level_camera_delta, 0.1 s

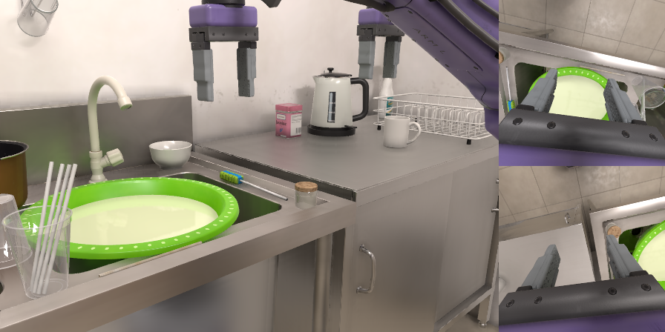R 266 52 945, 0 100 -2, -78 -1 -62, 70. L -35 66 695, 3 100 -1, -74 1 -67, 70. Camera 725, 0 26 97, 100 0 0

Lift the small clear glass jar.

R492507505491518501500 L511522530497486488500
